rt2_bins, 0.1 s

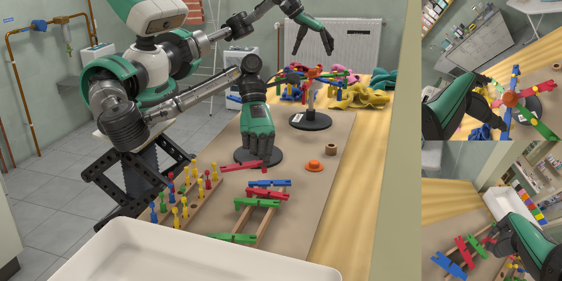R 582 -320 161, -2 -3 -100, 49 -87 2, 3, tips 15 34 124, 16 57 125, 6 45 62, -10 42 56, -22 42 51. L 563 274 266, 0 -1 -100, -98 -18 0, 96, tips 15 12 123, 21 -106 124, 4 -106 125, -13 -107 122, -28 -104 102. Base. Camera 851 -1135 640, -40 80 -44, 91 42 -7

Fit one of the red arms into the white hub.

0 122 141 134 127 128 143 255 128 128 128 128 128 128 128 128 128 128 128 128 128 128 128 128 128 128 128 128 128 0 128 128 128 128 128 128 128 128 128 128 128 128 128 128 128 128 128 128
